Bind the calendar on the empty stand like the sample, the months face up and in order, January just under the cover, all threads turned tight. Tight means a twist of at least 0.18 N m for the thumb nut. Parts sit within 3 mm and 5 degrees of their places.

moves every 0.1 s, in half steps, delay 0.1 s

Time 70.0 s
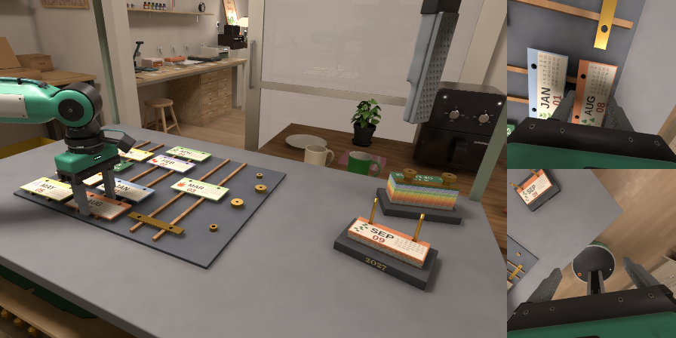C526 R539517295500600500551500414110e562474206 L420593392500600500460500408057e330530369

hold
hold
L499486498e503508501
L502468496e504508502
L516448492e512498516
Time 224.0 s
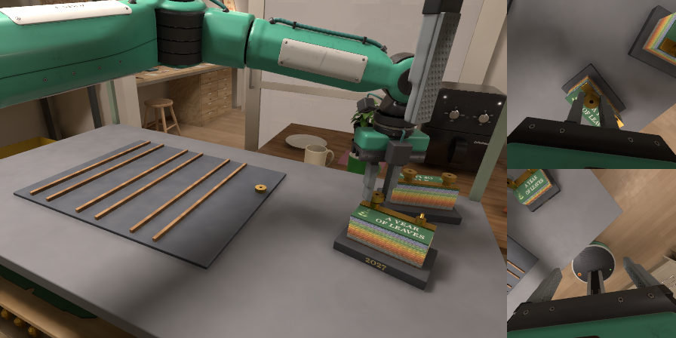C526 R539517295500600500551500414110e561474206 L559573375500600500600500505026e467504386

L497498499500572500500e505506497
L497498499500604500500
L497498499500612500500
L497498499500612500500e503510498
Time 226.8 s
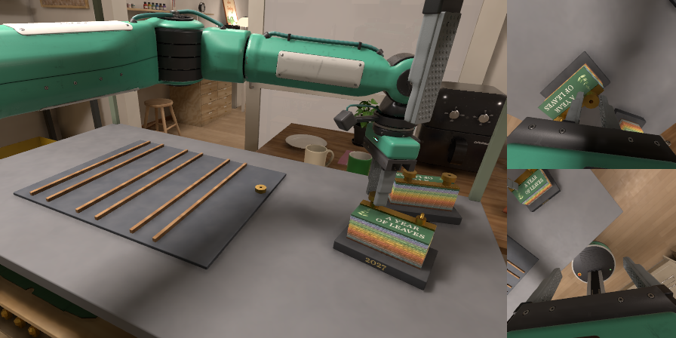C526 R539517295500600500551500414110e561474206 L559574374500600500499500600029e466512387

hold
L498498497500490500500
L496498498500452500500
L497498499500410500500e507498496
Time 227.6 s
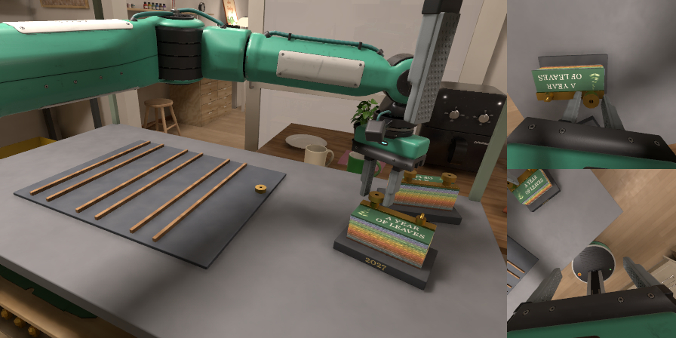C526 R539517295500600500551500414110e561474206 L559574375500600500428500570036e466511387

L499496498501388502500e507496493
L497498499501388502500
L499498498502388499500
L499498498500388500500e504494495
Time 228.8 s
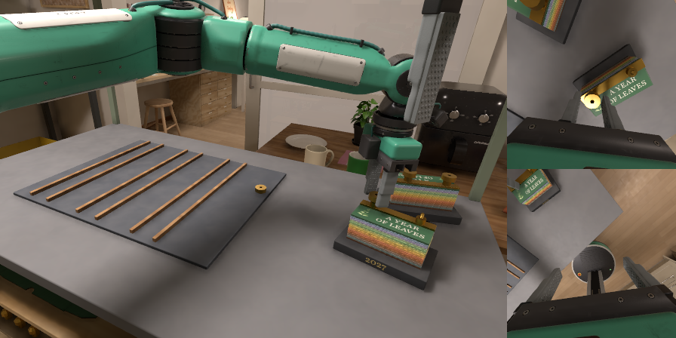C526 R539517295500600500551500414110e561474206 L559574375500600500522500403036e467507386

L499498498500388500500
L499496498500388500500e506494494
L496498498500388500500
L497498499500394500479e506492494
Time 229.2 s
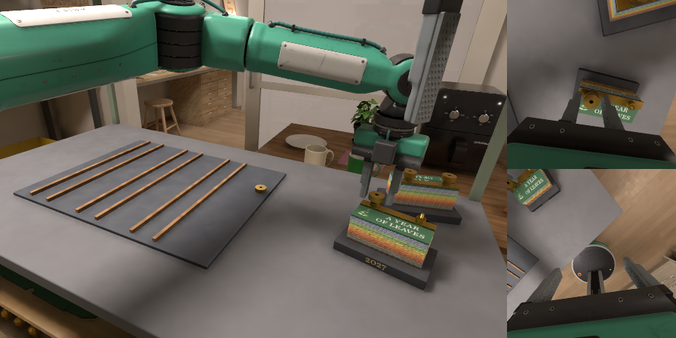C526 R539517295500600500551500414110e561474206 L559574375500600500588500453036e467505386

L497498499500434500500
L499496498500478500500
hold
L498498497500508500500
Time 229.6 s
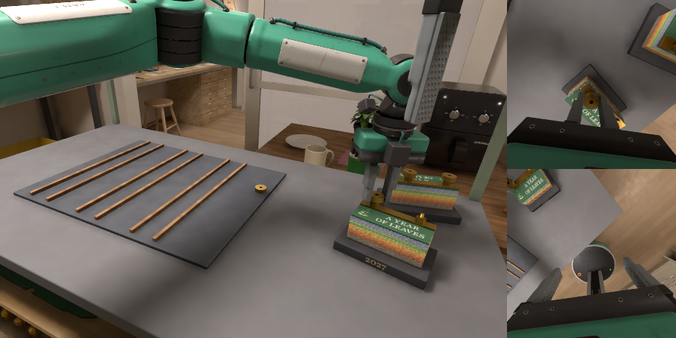C526 R539517295500600500551500414110e561474206 L559574375500600500600500502026e467504386

L499498498500548500500
L499498498500590500500
L497498499500608500500e502512499
L496498498500612500500
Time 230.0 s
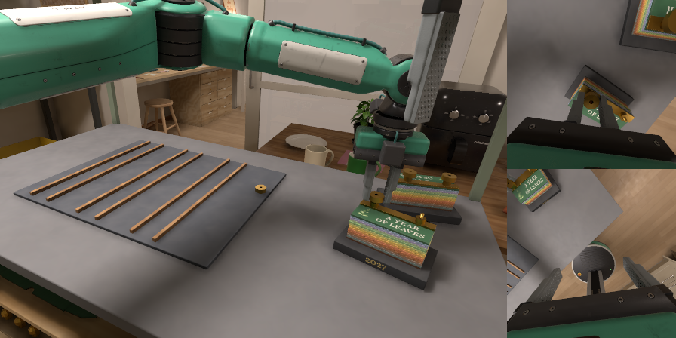C526 R539517295500600500551500414110e561474206 L559574375500600500594500467026e467505386

L496498498500612500500e502510499
L496498498500612500500
L496498498500612500500e503510498
L497498499498612501500
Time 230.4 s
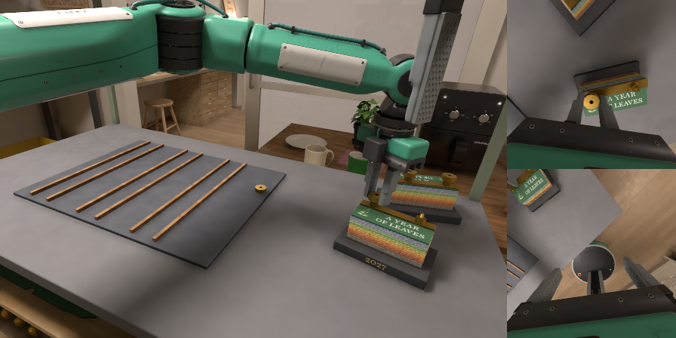C526 R539517295500600500551500414110e561474206 L560574375500600501537500407026e467507386

L497498499498614501500e507510496
L497498499500614500500
L497498499500612500500
L497498499500612500500e505508497
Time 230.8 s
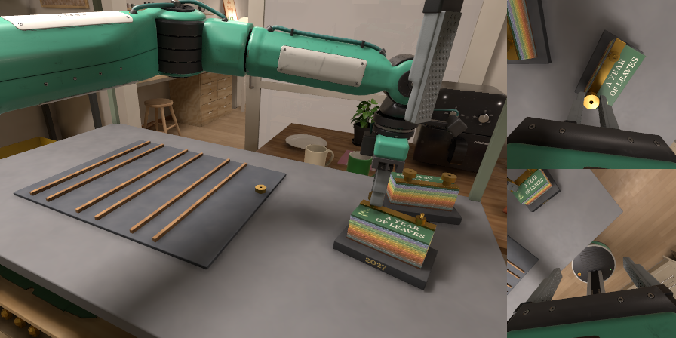C526 R539517295500600500551500414110e561474206 L559574374500600500454500411026e467508386

L496498500500612500500
L498498501500612500500e507506496
L498498501500612500500
L498498501500612500500
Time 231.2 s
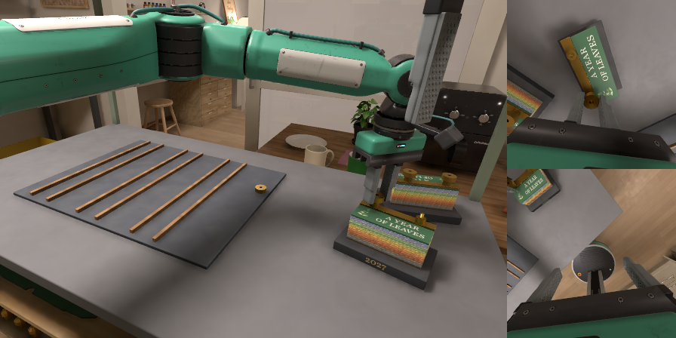C526 R539517295500600500551500414110e561474206 L559574374500600500403500477025e467510387

L498498501500612500500e507504496
L498498501500612500500
L498498501500612500500
L498498501500612500500e505508497
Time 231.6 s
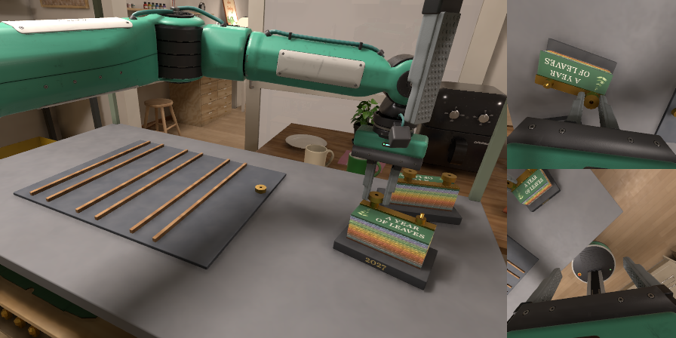C526 R539517295500600500551500414110e561474206 L559574374500600500419500558026e466511387

L498498501500612500500
L498498501500606500500e507504496
L500498500500566500500
L500498500500522500500
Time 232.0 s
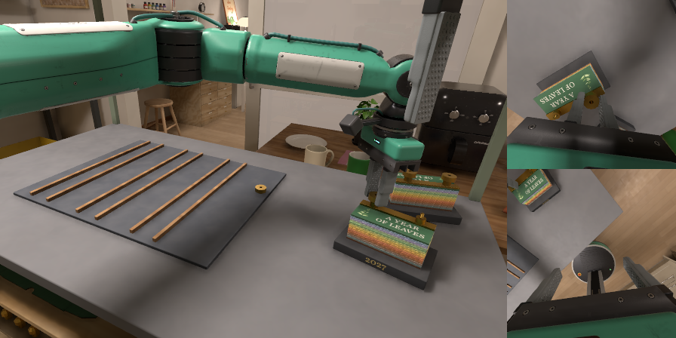C526 R539517295500600500551500414110e561474206 L559574374500600500489500599025e466512387

hold
hold
L500498500500500500511
hold
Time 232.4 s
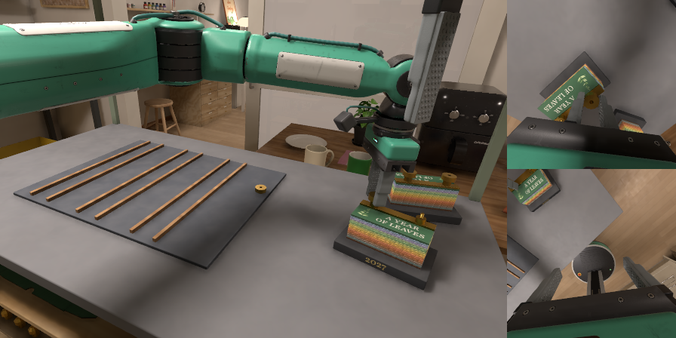C526 R539517295500600500551500414110e561474206 L559574374500600500499500600025e466512387

hold
hold
L498496497499472498500
L496496498500428500500e507500496
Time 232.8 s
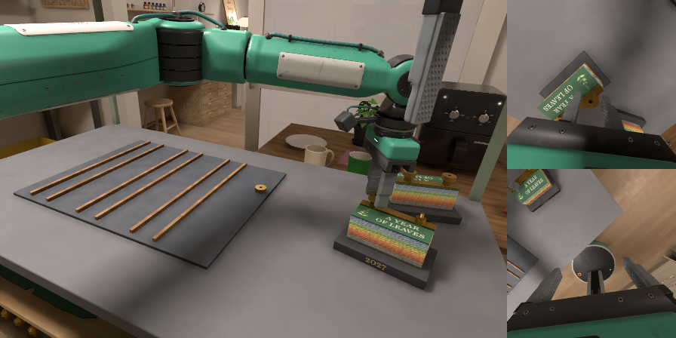C526 R539517295500600500551500414110e561474206 L559574375500600500496500600036e467512387

L497498499500398500500
L499498498500388500500e509498495
L499500498500388500500
L499498498500388500500e504494495
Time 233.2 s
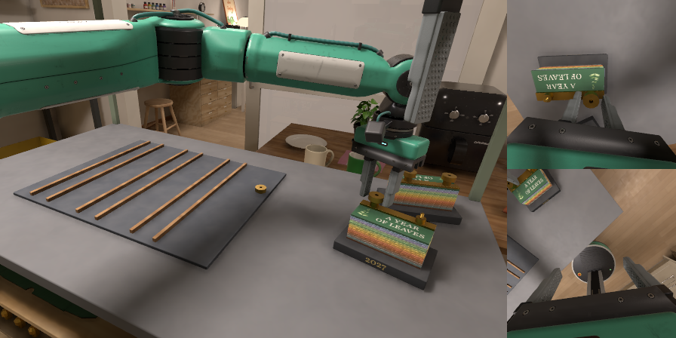C526 R539517295500600500551500414110e561473206 L559574375500600500428500570036e466511387

L496498498500388500500
L498496497500388500500
L497498499501388502500e506496494
L497498499501388502500
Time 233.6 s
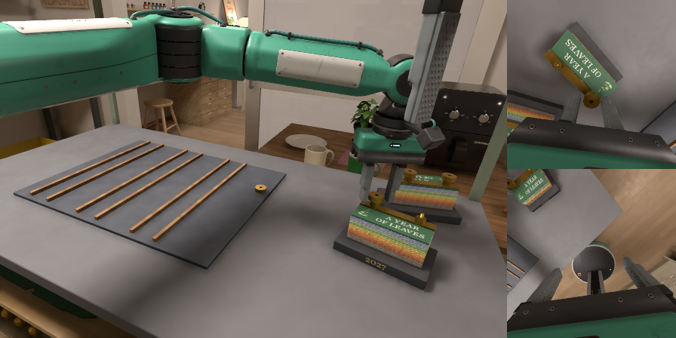C526 R539517295500600500551500414110e561474206 L559574374500600500400500492036e466511387

L499496498500388500500
L499498498500388500500e504496495
L499498498500388500500
L499496498500388500500
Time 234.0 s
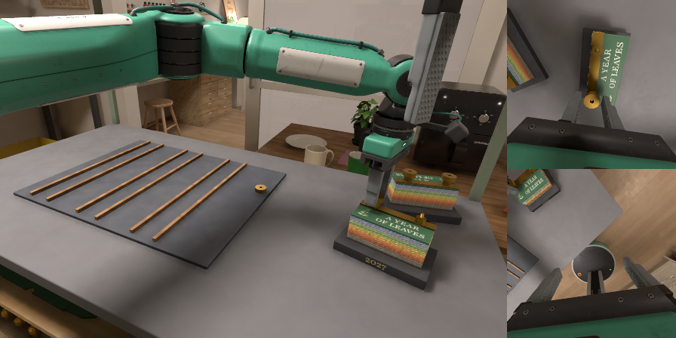C526 R539517295500600500551500414110e561474206 L559574375500600500441500419036e467509387

L497500499500388500500e509496495
L497500499500388500500
L498496497500388500500
L498496497500388500500e506492494
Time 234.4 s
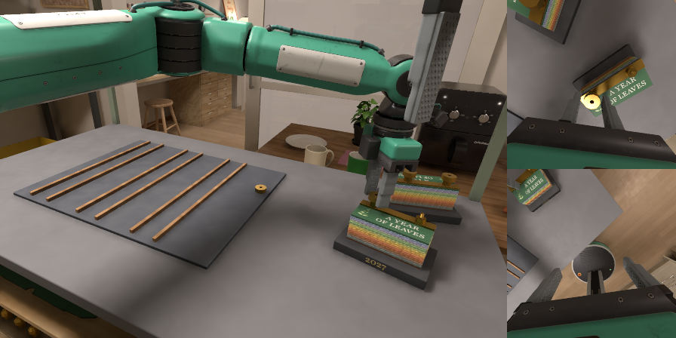C526 R539517295500600500551500414110e561474206 L559574375500600500511500401036e467508387

L499498498500386500500
L497498499500386500500
L497500499500388500500e510496494
L497498499500388500500
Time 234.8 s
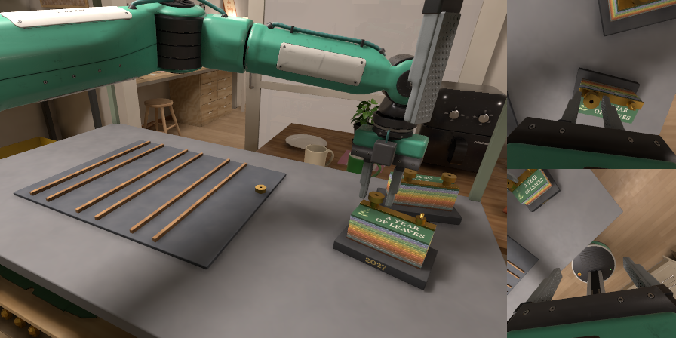C526 R539517295500600500551500414110e561474206 L559574375500600500588500453036e467506386

L499496498500414500479
L497498499500460500500
L499498498500490500500
hold
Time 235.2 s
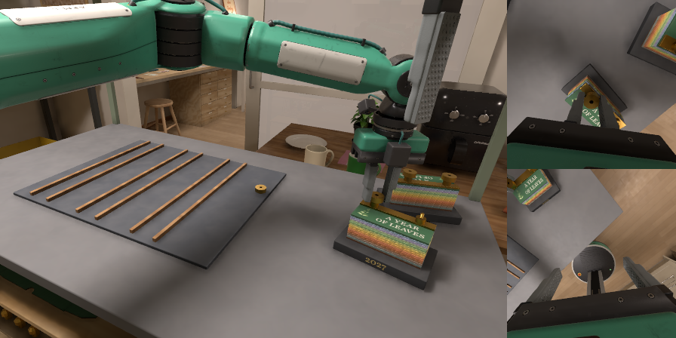C526 R539517295500600500551500414110e561474206 L559574375500600500600500502026e467505386

L499498498500524500500e506498494
L497498499500566500500
L497498499500596500500
L497498499500604500500e502512499
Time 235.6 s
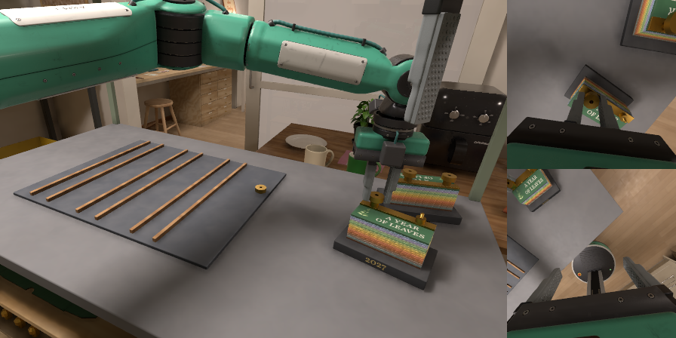C526 R539517295500600500551500414110e561474206 L559574375500600500595500469026e467505386

L497498499500606500500
L497498499500606500500e503510498
L497498499500604500500
L497498499500604500500e503510498
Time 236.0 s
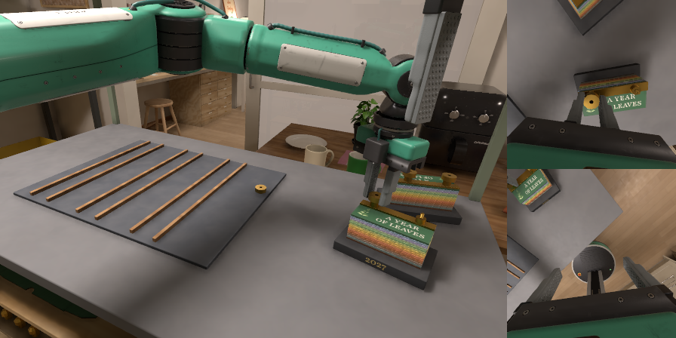C526 R539517295500600500551500414110e561474206 L559574375500600500552500415026e467507386

L497498499500606500500
L497498499500606500500e505508497
L497498499500606500500
L497498499500606500500
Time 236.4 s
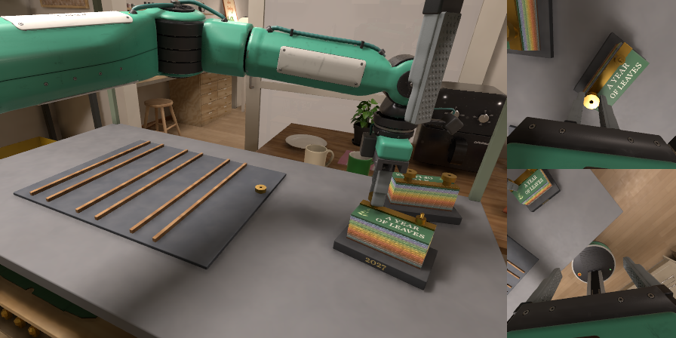C526 R539517295500600500551500414110e561474206 L559574374500600500466500406026e467508387

L497498499498604501500e507510496
L497498499498604501500
L497498499500606500500e507506496
L498498501500606500500
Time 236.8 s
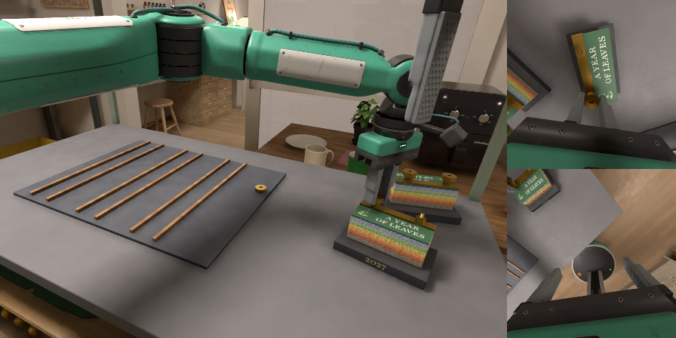C526 R539517295500600500551500414110e561473206 L559574374500600500409500459026e467510387

L498498501500604500500e502504496
L498498501500604500500
L498498501500594500500
L498498501500574500500e507506496
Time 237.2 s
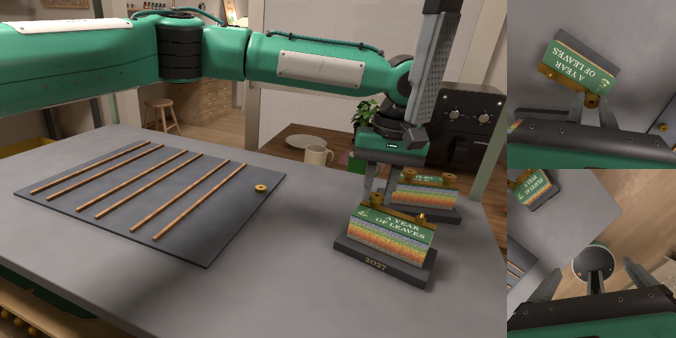C526 R539517295500600500551500414110e561474206 L559574374500600500407500536026e467511387

L498498501499560498500
L498498501499556498500
L498498501500544500500
hold
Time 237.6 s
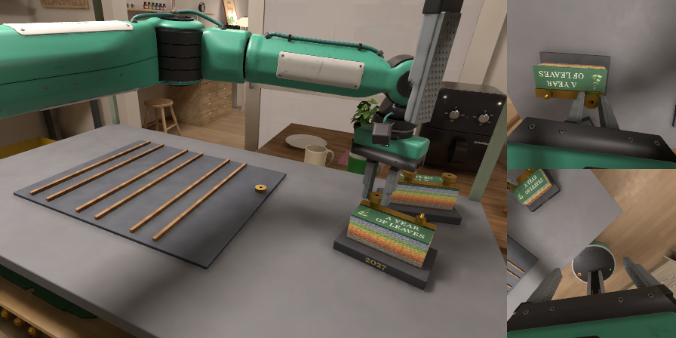C526 R539517295500600500551500414110e561474206 L559574374500600500432500573026e466512387

hold
hold
L498498501502502499516
hold
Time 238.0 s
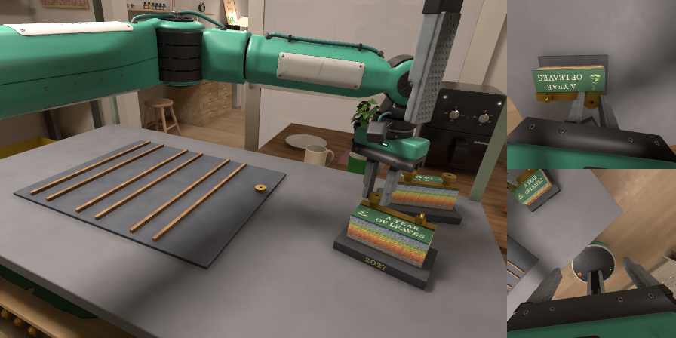C526 R539517295500600500551500414110e561474206 L559574374499600500435500576029e467512387

L499498498
hold
L498490497e502492496
L496480498
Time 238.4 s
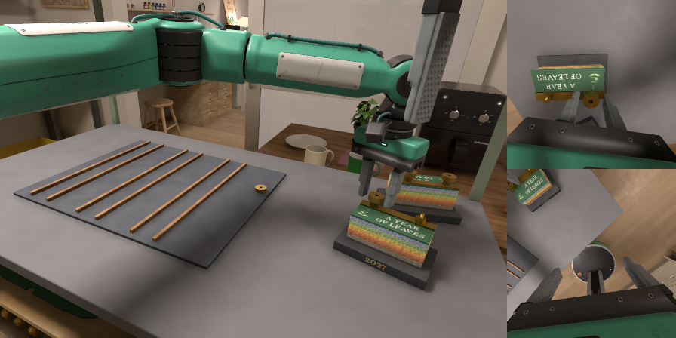C526 R539517295500600500551500414110e561474206 L559574375500600500436500577042e466512387

L490470504
L481464512
L477468516499490498500
L476480517500472500500
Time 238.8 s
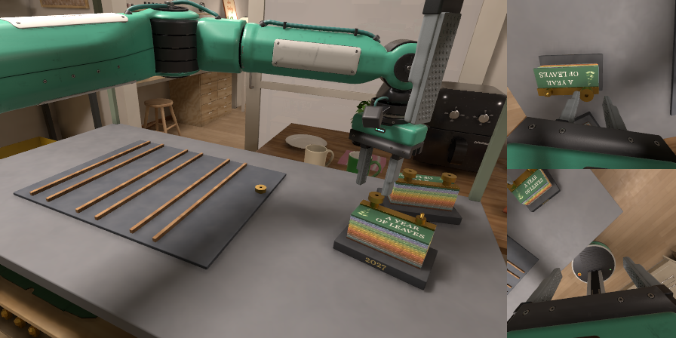C526 R539517295500600500551500414110e561474206 L557568376500600500435500576042e464509388

L470492523500456500500
L456496535500446500500e463494523
L438500548500438500500e445496532
L427502557500428500500e437498534
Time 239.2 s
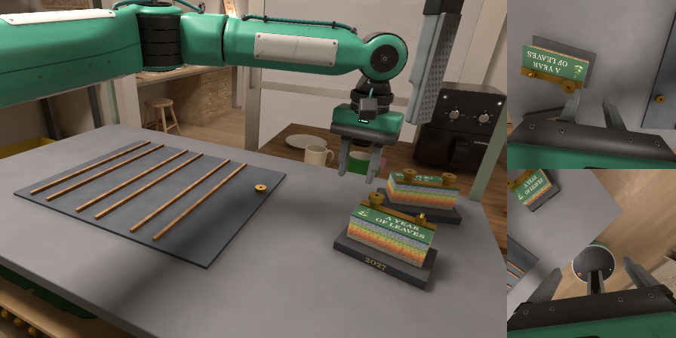C526 R539517295500600500551500414110e561474206 L549566383500600500413500549042e457507393

L426508560500426500500e433502532
L432512554500430500500e437508527
L437518551500434500500e445508522
L439522550500438500500
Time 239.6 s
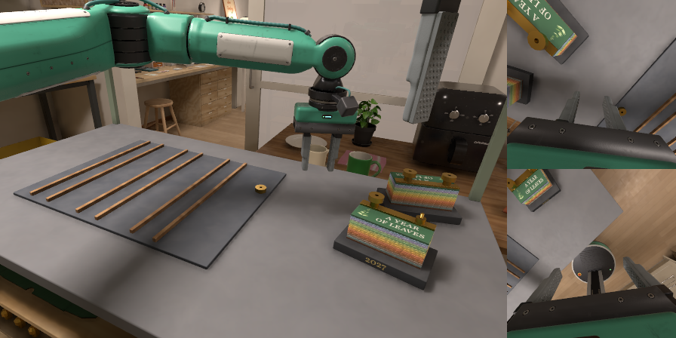C526 R539517295500600500551500414110e561474206 L533569396501600500400501496042e441507400

L432530554498436501500
L424542559498430501500
L425546558500430500500
L436542552500436500500e450516510
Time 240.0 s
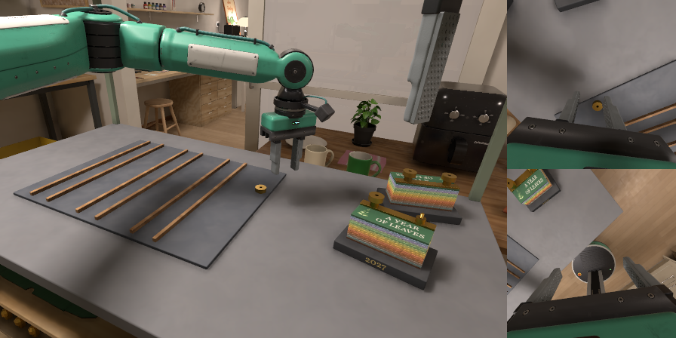C526 R539517295500600500551500414110e561474206 L520576407500600500411500454042e426511405

L450534538500452500500e464512506
L470522523501470502500e478508502
L483512511501484502500e496502500
L495500503500492500500e500502500
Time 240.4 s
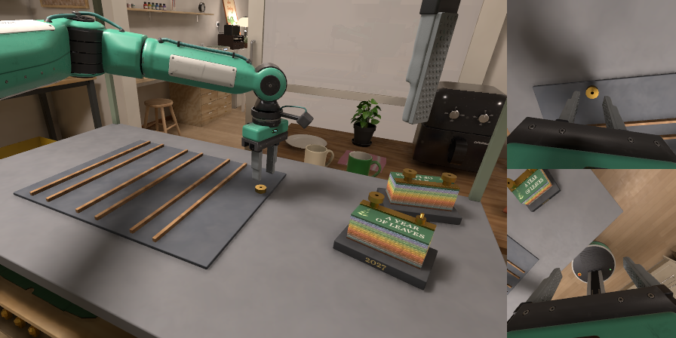C526 R539517295500600500551500414110e561474206 L508584416500600500436500423042e416513406

L499496498
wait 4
L500496496
hold
hold
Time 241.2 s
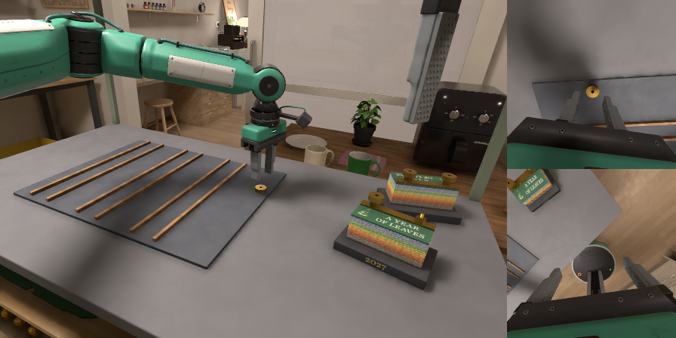C526 R539517295500600500551500414110e561473206 L508584416500600500437500422042e416513406

hold
L498510497
L498522497500498500500
L498536497501496502500
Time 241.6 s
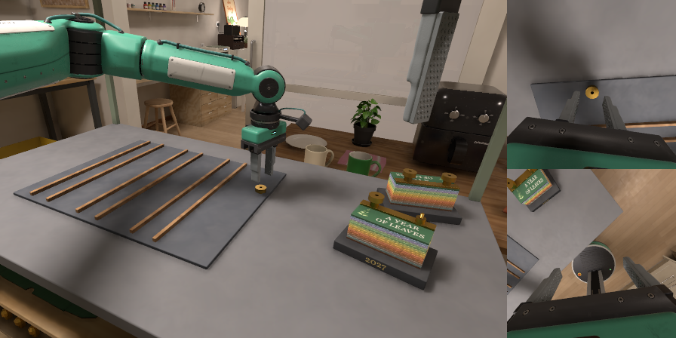C526 R539517295500600500551500414110e561473206 L508586416500600500437500422042e416514406

L498540497500496500500
L498530497
L499516498
L501506497
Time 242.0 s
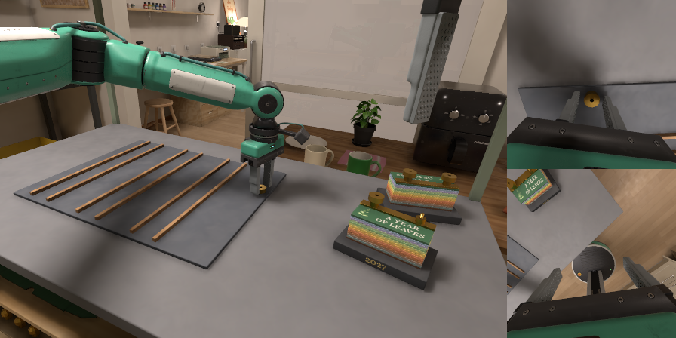C526 R539517295500600500551500414110e561473206 L508594416500600500439500421042e416517406

hold
hold
L498496497501500502474
hold
hold
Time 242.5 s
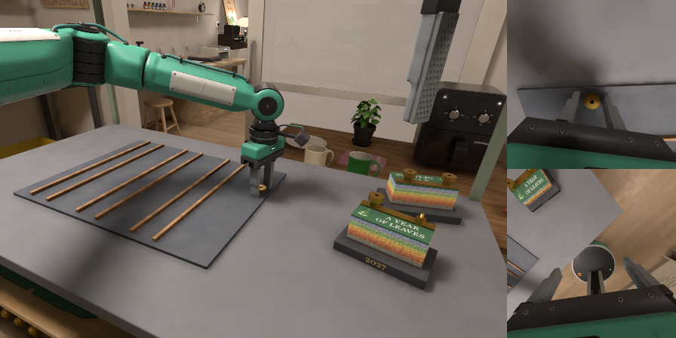C526 R539517295500600500551500414110e561473206 L508594416500600500439500421038e417518406

hold
hold
hold
L501484497
L502468496
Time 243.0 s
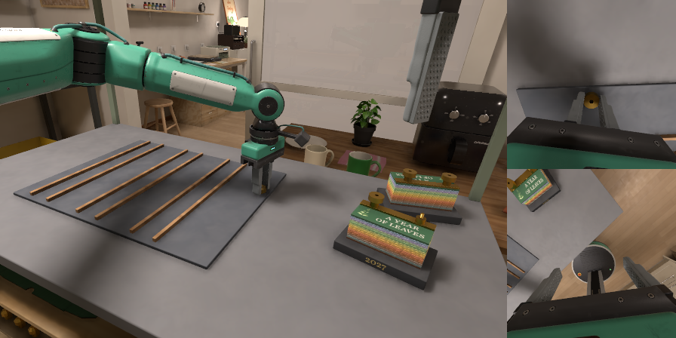C526 R539517295500600500551500414110e561473206 L508594416499600500439500421026e417517406

L506454491502498499500e506480499
L512448485500494500500e508476497
L516456483500478500500
L519468481500460500500
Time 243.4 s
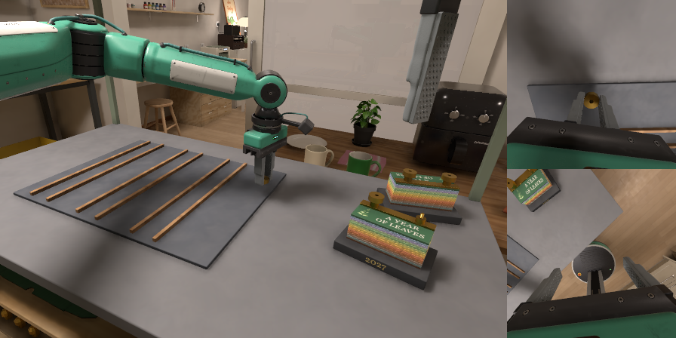C526 R539517295500600500551500414110e561474206 L509586415500600500441500419026e417514406

L533464470500440500500
L548456456500426500500e550478490
L556454449500420500500
L556454449500416500500
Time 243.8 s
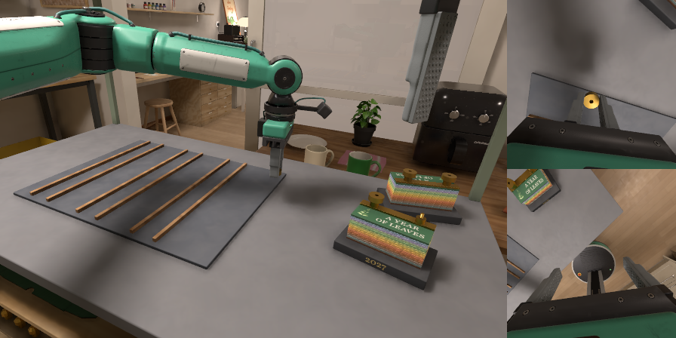C526 R539517296500600500551500414110e561474206 L517578409500600500480500402026e424510405

L554462450500416500500
L553468453500416500500e561482481
L557472451500416500500e564482477
L558476450500418500500e564486474
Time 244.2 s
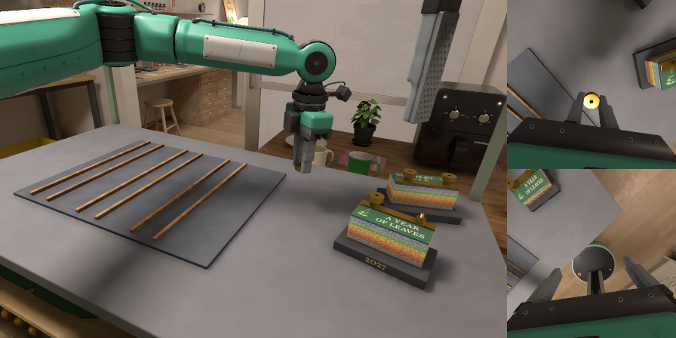C526 R539517295500600500551500414110e561474206 L528571400500600500535500406026e436506402

L559484447500418500500e565492472
L559486447502416499500e565492469
L557492448502414499500e566494466
L557494448499414498500e565498465
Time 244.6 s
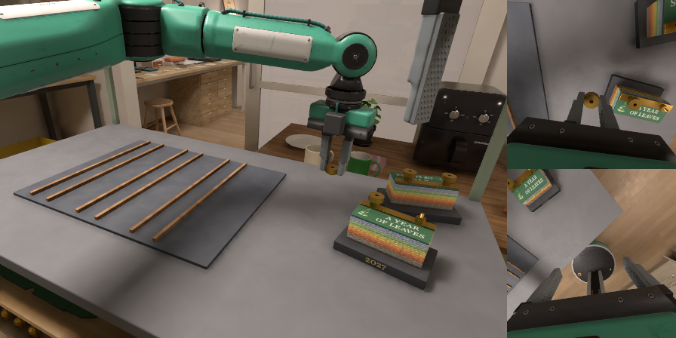C526 R539517295500600500551500414110e561474206 L543567388500600500588500452026e450503396

L557496448499416498500e563498461
L557498451500416500500e567500456
L557498451502414499500e563498454
L556498449502416499500e562502452
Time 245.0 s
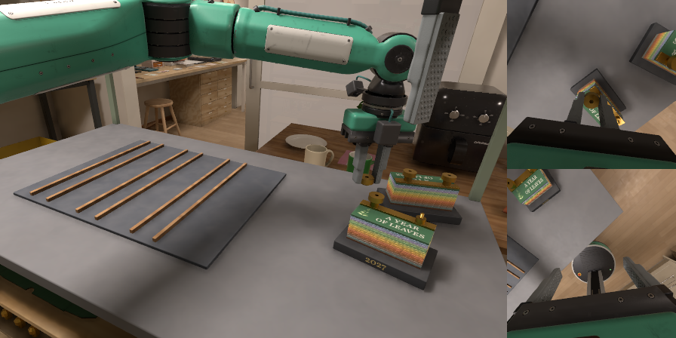C526 R539517295500600500551500414110e561474206 L556566377500600500599500515026e463502388

L550496452500422500500e561504450
L543498459500430500500e552504454
L532502471501446497500e536502466
L520504483501462497500e526508477
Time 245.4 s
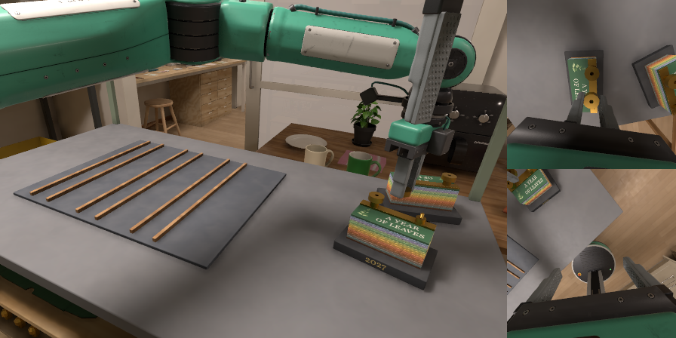C526 R539517295500600500551500414110e561474206 L568566367499600500573500568026e475502378

L510512489500480500500e520516483
L505520492500494500500e518518487
L502514496
L499502498
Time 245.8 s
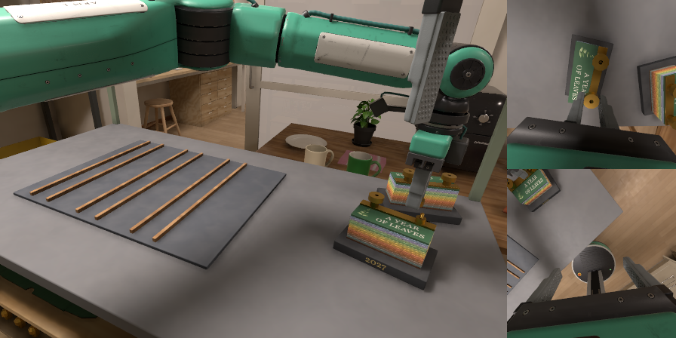C526 R539517295500600500551500414110e561474206 L571569364500600500560500580026e479503375

hold
hold
hold
hold
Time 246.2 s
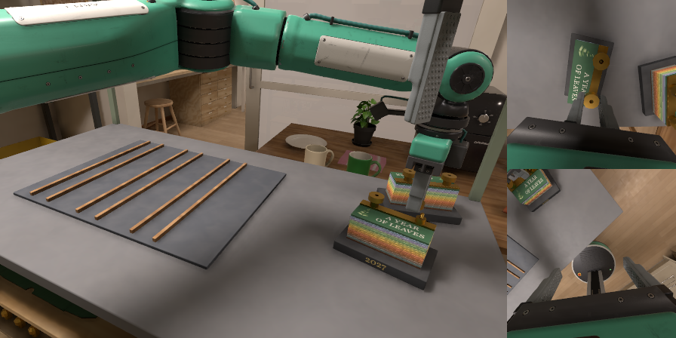C526 R539517295500600500551500414110e561474206 L572570364500600500560500580026e479504375

L498498501
L497498502
hold
hold
hold
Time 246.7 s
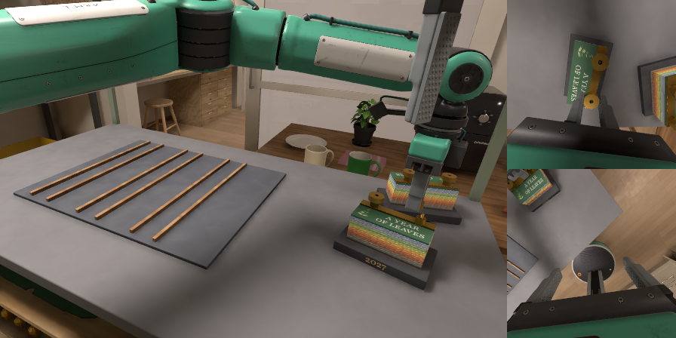C526 R539517295500600500551500414110e561474206 L572570365500600500560500580026e479504375

L499498498
L501498497
L503498493
L505498492
L505500492
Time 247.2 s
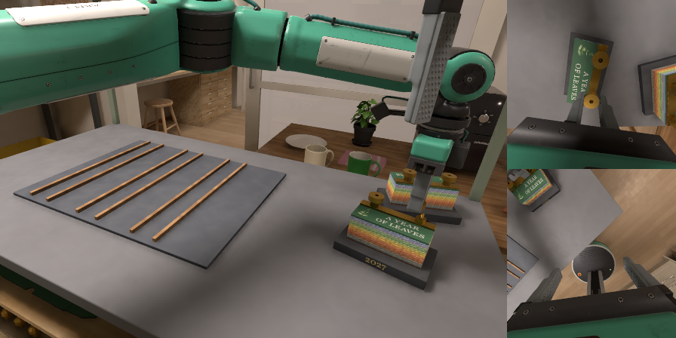C526 R539517295500600500551500414110e561474206 L572570364500600500560500580026e479504375

L507500493
L507500493
L505500492
L501504494
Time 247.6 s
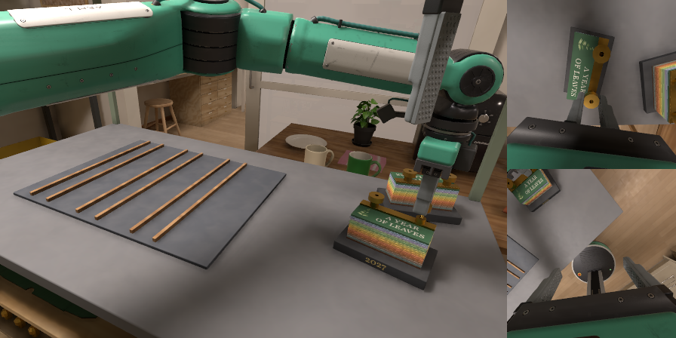C526 R539517295500600500551500414110e561474206 L574571363500600500560500580026e481505373

L499506498
L497508499
L497508499
L497508499
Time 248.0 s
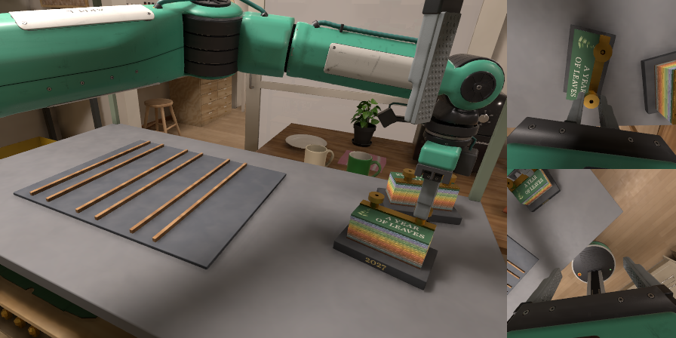C526 R539517295500600500551500414110e561474206 L575572362500600500560500580026e482506372

L499506498
L497498499
hold
hold
